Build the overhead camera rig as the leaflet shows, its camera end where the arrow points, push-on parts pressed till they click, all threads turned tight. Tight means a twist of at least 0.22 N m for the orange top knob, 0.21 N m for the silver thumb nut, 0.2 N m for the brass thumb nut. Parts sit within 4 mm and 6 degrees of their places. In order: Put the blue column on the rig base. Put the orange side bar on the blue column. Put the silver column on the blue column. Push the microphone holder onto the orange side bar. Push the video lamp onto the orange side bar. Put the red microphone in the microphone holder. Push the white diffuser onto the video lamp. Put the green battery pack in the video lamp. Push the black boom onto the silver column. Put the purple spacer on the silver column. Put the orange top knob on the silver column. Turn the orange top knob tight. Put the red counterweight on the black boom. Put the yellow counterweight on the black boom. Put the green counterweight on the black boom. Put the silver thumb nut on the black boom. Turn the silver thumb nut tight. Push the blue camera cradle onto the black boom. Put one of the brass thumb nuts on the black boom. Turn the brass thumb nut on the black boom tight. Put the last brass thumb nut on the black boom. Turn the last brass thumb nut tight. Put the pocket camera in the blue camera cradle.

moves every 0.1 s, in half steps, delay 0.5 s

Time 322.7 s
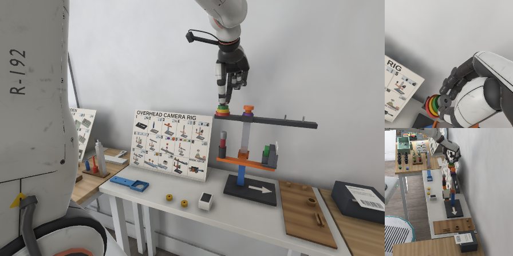C519 R528523417500600501536499593021t522543676i534587679m509585677r486559588l469557580e466456296

Rt498496500i505502500m499506501
Rt490496500i510497500m506509500
Rt483497500i514492500m513510500
Rt482500500i513489500m515508500
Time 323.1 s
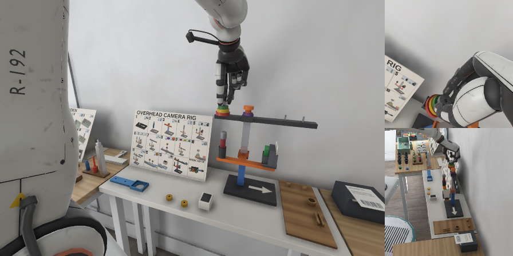C519 R528523417500600501536499593018t531545677i526590678m503579677r486559588l469557580e466456296

Rt489504499i506490499m510502499
Rt498511498i499491498m504495498
Rt504516497i494491498m499490498
Rt506516497i494492498m498490498
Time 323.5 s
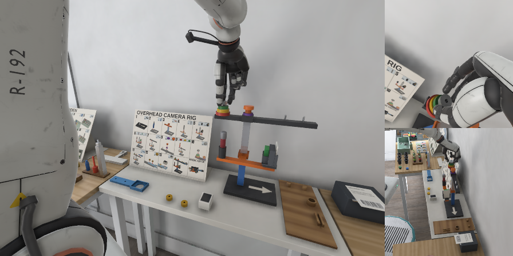C519 R527523417500600501536499593027t530540677i529593678m500585678r486559588l469557580e466456296

Rt509513498i495495499m498490498
Rt510513497i495496498m497491497
Rt511513497i494497498m496490497
Rt510514496i493497497m494490497
